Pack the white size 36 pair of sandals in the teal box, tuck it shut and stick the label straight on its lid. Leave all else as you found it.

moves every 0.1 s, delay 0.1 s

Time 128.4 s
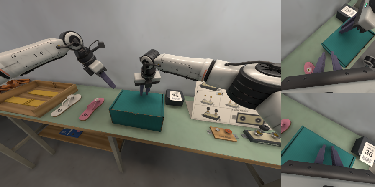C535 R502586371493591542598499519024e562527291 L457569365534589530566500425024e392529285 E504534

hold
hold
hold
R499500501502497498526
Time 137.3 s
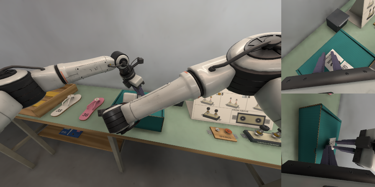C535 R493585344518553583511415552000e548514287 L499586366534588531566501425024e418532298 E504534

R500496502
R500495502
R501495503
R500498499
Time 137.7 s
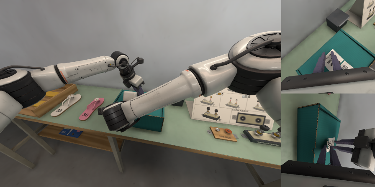C535 R493583345517553583511415552014e548514287 L499586366534588531566501425024e418533298 E504534

R499499494
R497500487
R496500483
R498498482 L500507500
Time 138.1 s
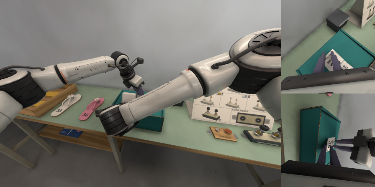C535 R492583340517553583511415552014e547513287 L499586366534588531566501425024e418533298 E504534

R507488481499500500500 L499501498
R518477481497500501500 L498494494
R530474486492501502500 L496493483e488492496
R538476492487501502500 L495495474e480492493
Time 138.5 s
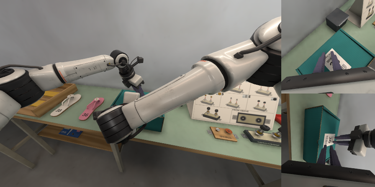C535 R499575332517557580512418556014e557506284 L499584362534589530566500425024e415531297 E504534

R540478496485500502500 L496504479
R538479497486500503500 L498509490
R534481497488500503500 L499511497
R528485497490500502540 L499508500
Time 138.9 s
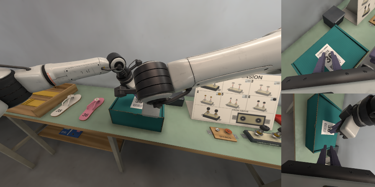C535 R515566330513573567515432572014e580503278 L497587356534589531566501425024e410531295 E504534

R520489498492501501540 L500508500
R513493499495501500540
R507497500497500500540
R502500501499500500540 L499507500
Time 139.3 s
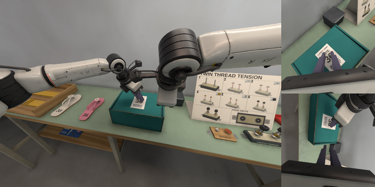C535 R522562329513578561516438577026e586503276 L497587357535588531566501425024e410531295 E504534

R500501501500501500533 L499500498
R500501501 L498493494
R500500501500500500500 L497492483
L495496474
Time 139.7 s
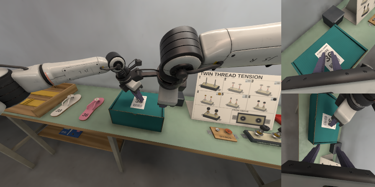C535 R522562329513579560517439577070e587502275 L497585354534589530566500425024e410530295 E504534

L495505480
L498509490
L500510497
L500509499
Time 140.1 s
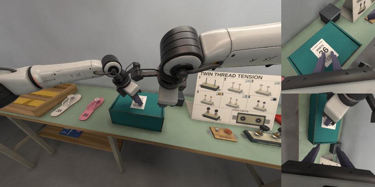C535 R522562329513579560516438577070e587503275 L495587347534589531566501425024e405530293 E504534

hold
hold
hold
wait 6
L498494499
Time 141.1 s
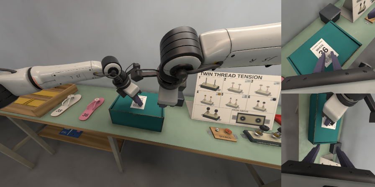C535 R522562329513579560516438577070e587503275 L495587347534588531566501425024e404531293 E504534

L494480497498500500540
R500500501 L485464496499500500540
L475459494500500500540
L465463493500500500540e475485482
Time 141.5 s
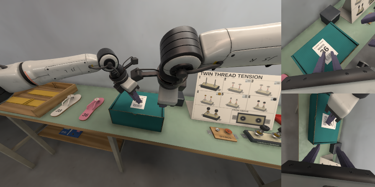C535 R522562329513579560516438577070e587503275 L490577345534589530566500425024e400526289 E504534

Re499497498 L458469493500500500540
L456474493499500500530
L459477493
L465480494
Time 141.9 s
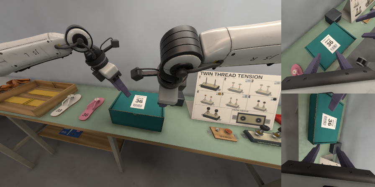C535 R522562329513579560516438577070e587502275 L473563342534589530566500425064e388523280 E504534

L472484495
L480489497
L487493499
L493497500
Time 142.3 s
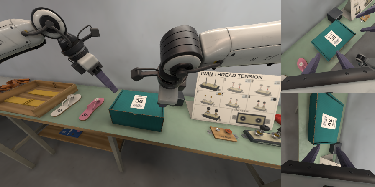C535 R522562329513579560516438577070e587502275 L462557341535589530566500425071e383522276 E504534

hold
hold
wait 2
L501500499
L501499499
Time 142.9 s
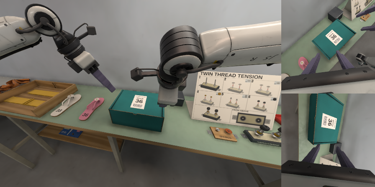C535 R522562329513579560516438577070e587502275 L461556340534589530566500425071e383522276 E504534

hold
hold
hold
hold
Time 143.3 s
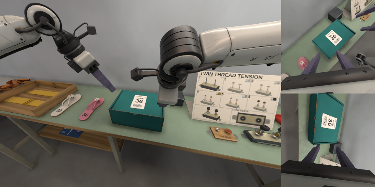C535 R522562329513579560516438577070e587502275 L461556340534589530566500425071e383522276 E504534

hold
hold
hold
hold
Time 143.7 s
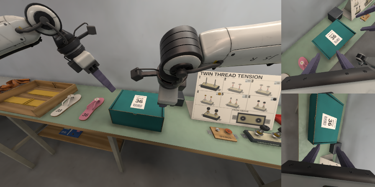C535 R522562329513579560516438577070e587502275 L461556340534589530566500425071e383522276 E504534

hold
hold
hold
hold
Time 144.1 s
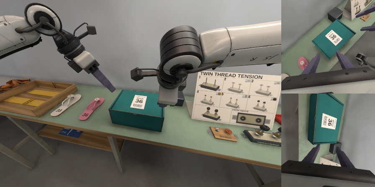C535 R522562329513579560516438577070e587502275 L461556340534589530566500425071e383522276 E504534

done
